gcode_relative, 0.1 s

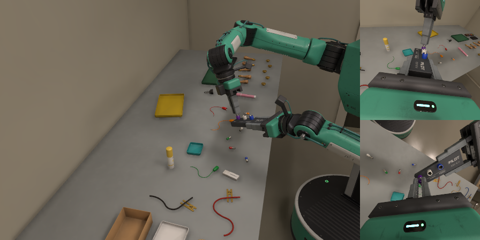R 631 -256 220, -6 39 -92, 25 90 36, 10. L 629 -165 211, 14 -92 -37, -99 -15 0, 43. Camera 1309 458 832, -43 -71 -55, -83 55 -7

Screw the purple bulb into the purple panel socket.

T1 G91 G1 X-0.3 Y0.2 Z0.0 A-1.3 B4.7 C-11.2 S6.5
T2 G91 G1 X0.0 Y0.0 Z0.0 A0.0 B0.0 C0.0 S33.5
